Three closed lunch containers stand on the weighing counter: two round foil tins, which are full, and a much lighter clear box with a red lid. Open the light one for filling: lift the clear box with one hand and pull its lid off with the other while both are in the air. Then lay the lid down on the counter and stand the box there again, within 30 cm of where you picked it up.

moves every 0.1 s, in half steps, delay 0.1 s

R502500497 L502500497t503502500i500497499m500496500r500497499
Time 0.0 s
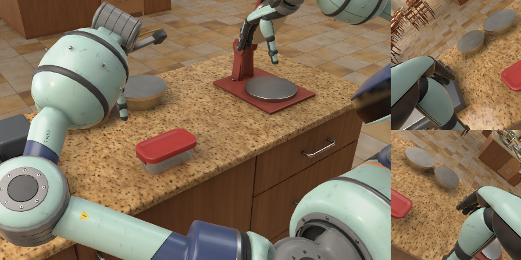C532 R538594492500600501440499580096t515488623i521606624m504606625r487607622e634574477 L456599437500600500561500421096t515512623i521394624m504394625r487393622e452584342

Lt500502499i501493497m500495499r500496499
Li502494497
Li502494497
Li502494497m500499500
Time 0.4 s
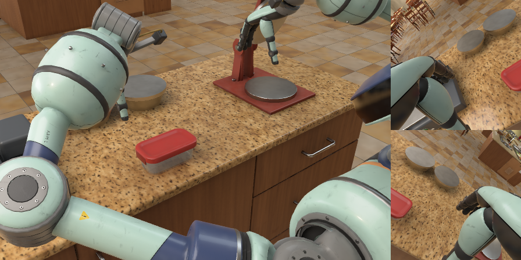C532 R538594492500600501440500580096t515488623i521606624m504606625r487607622e634574477 L456599437500600500561500421096t515514622i522391623m504389624r487389621e452584342

hold
Li501494497
Li501494497
Li500494497
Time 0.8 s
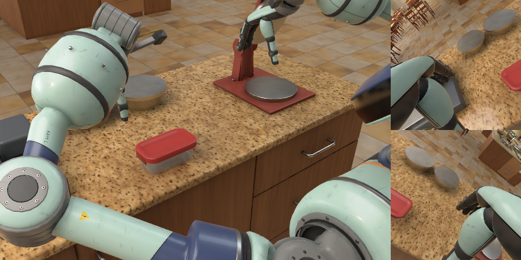C532 R539594492500600501440500580096t515488623i521606624m504606625r487607622e634574477 L456599437500600500561500421096t515514622i524388622m504388625r487389621e452584342

Li500494497
Li500494497
Li501494496
Li501494496
